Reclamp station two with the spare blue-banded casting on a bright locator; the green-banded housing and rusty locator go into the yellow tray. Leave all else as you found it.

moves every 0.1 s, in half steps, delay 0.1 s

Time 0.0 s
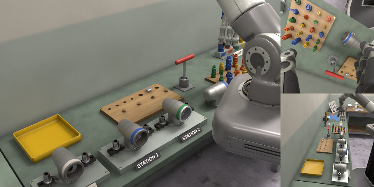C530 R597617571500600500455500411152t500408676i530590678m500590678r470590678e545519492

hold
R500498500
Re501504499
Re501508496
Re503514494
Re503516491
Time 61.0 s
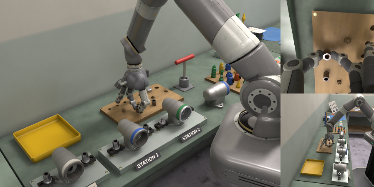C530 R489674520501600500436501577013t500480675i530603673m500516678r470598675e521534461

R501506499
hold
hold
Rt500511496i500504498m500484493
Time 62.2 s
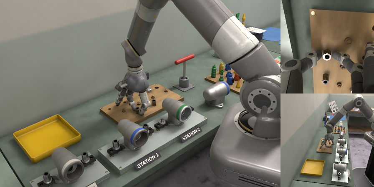C530 R489675520500600500437500577029t500472676i530607671m500525678r470607670e521534461

R500492500t500495500i500511492m500505500r500515489
R500478500i500508494m500504500r500511491
R501464499i500508493r500508493
R503454494
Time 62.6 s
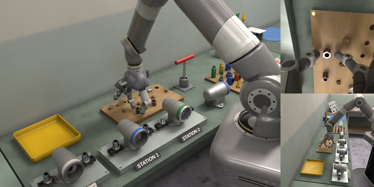C530 R489670520500600500437500577039t500468676i530620661m500530678r470623658e523531459

R512446484i500505496
R528442468
R541450451i500505496
R552470437i500502498
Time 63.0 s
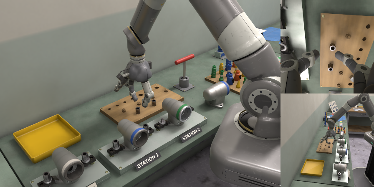C530 R496658512499600501437499577039t500468676i530625657m500530678r470624657e531522451

R556488429
R558498425
R556504429i500502498
R552510437i500503497
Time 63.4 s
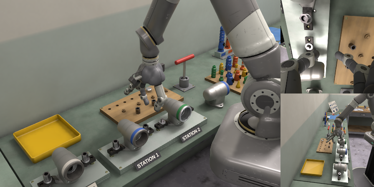C530 R507658497499600501437499577039t500468676i530622659m500530678r470624657e541514443

R541518451
R525526471
R510524487
R503514497
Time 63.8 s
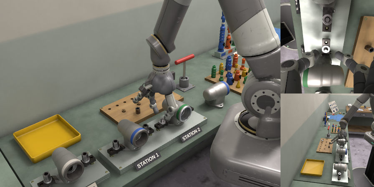C530 R513663490500600500437500577039t500467676i530622659m500530678r470624657e543512442

hold
hold
R500518500
R501538499
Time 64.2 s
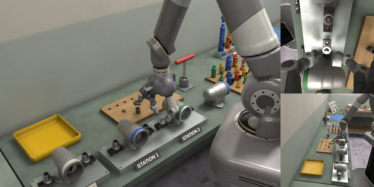C530 R514666490500600500436500577039t500467676i530622659m500530678r470624657e541513443

R500540500
R500530500t500504500i500503498m500496500
R501518499t500505500m500495500
Rt500505500
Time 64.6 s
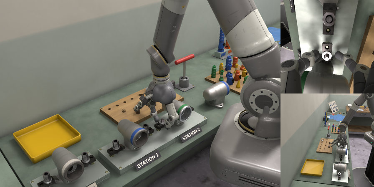C530 R514672490500600500437500577035t500470676i530623658m500528678r470624657e537517447

R500502500t500505500m500495500
R500502500t500505500m500495500
Rt500505500m500495500
R500502500t500505500m500495500
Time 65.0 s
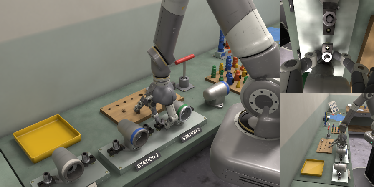C530 R514672490500600500437500577023t500476676i530625657m500522678r470624657e537517447

Rt500499500m500495500
Rt500504498i500498502m500493497r500499501
Rt500510496i500493506m500485494r500493506
Rt500515494m500479491
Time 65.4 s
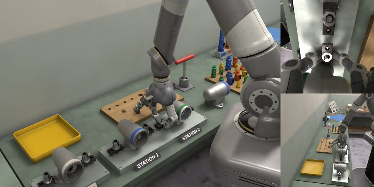C530 R514672490500600500437500577020t500476676i530623659m500520678r470623659e537517447

R500496500i500492506m500480492r500492506
R500478500t500514495i500492506r500492506
R500456500i500492506r500492506
R500446500i500492505r500492505
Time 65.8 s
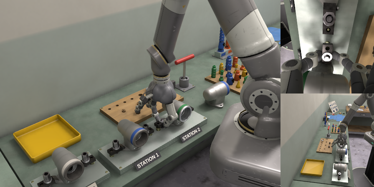C530 R514668490500600500436500577019t500477675i530613666m500520678r470613666e540515444

R499446501i500492505r500492505
R483450515i500492505r500492505
R467458529i500492505r500492505
R446472545i500492505r500492504
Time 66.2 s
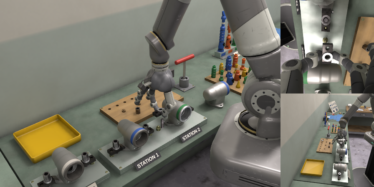C530 R510657493500600500437500577019t500477675i530603672m500520678r470603673e544511440

R431488558
R425496564
R428500564i500499500m500479492r500496501e443538528
R428498564
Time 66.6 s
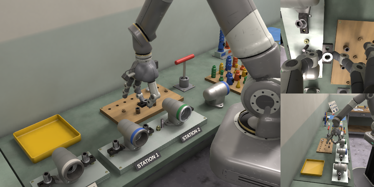C530 R495655506501600500437501577019t500477675i530598676m500520678r470597675e533518446

R427500563
R428510561i500498501
R433524558
R446548545
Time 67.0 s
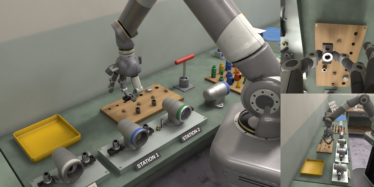C530 R477659521501600499437501577019t500477675i530596676m500520678r470594676e522529454

R463566531
R482566516
R496554504
R500542500
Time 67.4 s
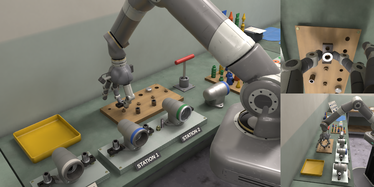C530 R473671524501600499437501577019t500477675i530596676m500520678r470594676e515539461

R503532500
R503518500
hold
hold
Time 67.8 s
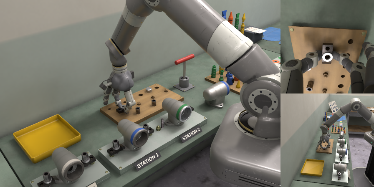C530 R474675524500600500437500577019t500477675i530596676m500520678r470594676e514541462

hold
R500500500t500507498m500489496
Rt500501500m500499500
R500500500t500498500m500501500
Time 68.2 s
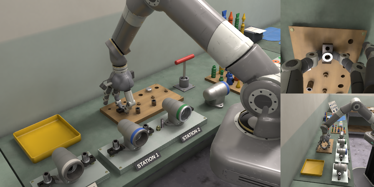C530 R474675524500600500437500577020t500477675i530596676m500520678r470594676e514541462

Rt500497500m500503500
Rt500496500m500503500
Rt500492500i500508496m500509500r500509496
Rt500491500i500517490r500519490
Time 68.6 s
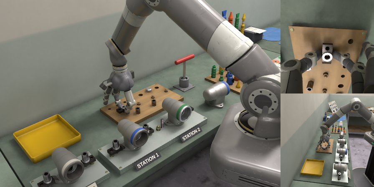C530 R474675524500600500437500577028t500473675i530597676m500524678r470596675e514541462

Rt500491500i500521487r500518490
R500496500t500497500i500519487m500504500r500516490
R500484500i500513490r500513491
R500468500t500502500i500508493m500501500r500511492
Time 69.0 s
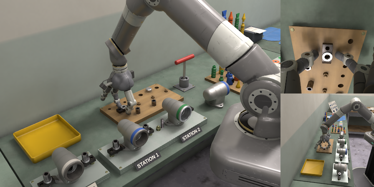C530 R474674524500600500437500577042t500466675i530620661m500531678r470618663e515540461

R504454501m500499500r500507494
R514446502m500499500
R540442508i500502499r500502498
R564444511r500503497
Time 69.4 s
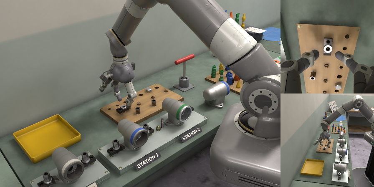C530 R478663525500600500437500577040t500467675i530624657m500531678r470622660e520533459

R584464516
R594486520
R600498520r500504496
R601500519
